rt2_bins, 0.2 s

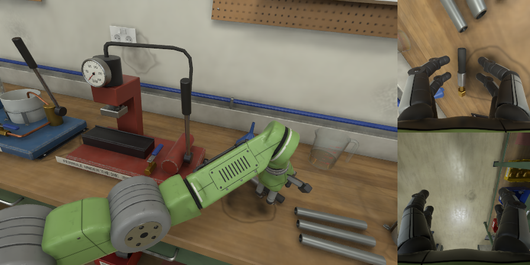R 627 114 959, 0 0 -100, 0 100 0, 126, tips 18 -74 147, 18 74 147, -18 74 147, -18 -74 147. L 608 701 935, 26 41 -87, -49 -72 -49, 52, tips 18 34 147, 18 -34 147, -18 -34 147, -18 34 147. Camera 458 204 1379, -18 84 -51, 96 26 8

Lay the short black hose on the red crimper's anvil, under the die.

0 128 128 128 128 128 128 0 128 128 128 128 128 128 128 128 128 128 128 128 131 134 119 129 128 127 163 128 125 128 128 131 128 128 131 128 128 125 128
